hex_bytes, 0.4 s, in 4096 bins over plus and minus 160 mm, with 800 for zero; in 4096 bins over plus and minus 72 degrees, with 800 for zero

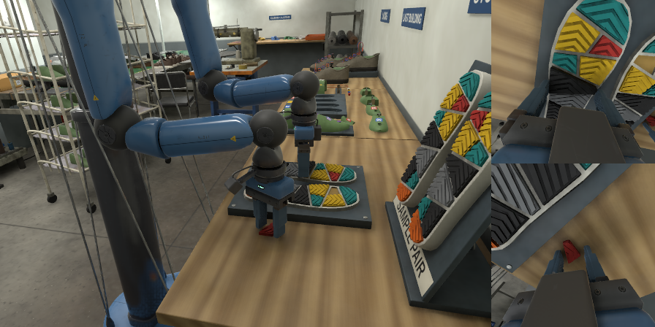R 32 421 592, 0 100 0, 71 0 -70, 42. L 143 391 836, 0 100 0, -13 0 -99, 89. Base. Camera 432, -2 41 91, 100 5 0

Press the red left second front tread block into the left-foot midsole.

8017F0808800800800CC97FB7FA86D8017FE8032E5800800800
